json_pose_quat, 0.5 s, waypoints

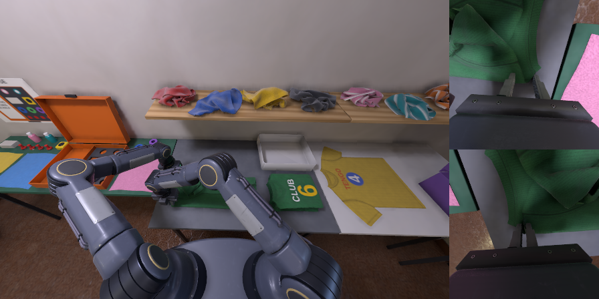R 363 276 16, 0 0 -100, -5 -100 0, 8. L 516 284 24, -1 -7 -100, 4 100 -7, 38. Base. Head 0 48. Camera 52 3 772, 67 0 -74, 0 -100 0
{"right": {"position": [0.363, 0.276, 0.016], "rotation": [0.001, -1.000, 0.024, 0.000], "gripper": 0.008}, "left": {"position": [0.516, 0.284, 0.024], "rotation": [0.002, -0.020, -0.999, 0.037], "gripper": 0.038}, "base": [0.000, 0.000, 0.000], "head": [0.002, 0.837]}

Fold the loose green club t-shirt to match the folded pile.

{"right": {"position": [0.362, 0.275, 0.012], "rotation": [0.000, -1.000, 0.017, 0.000]}, "left": {"position": [0.516, 0.284, 0.018]}, "head": [0.005, 0.836]}
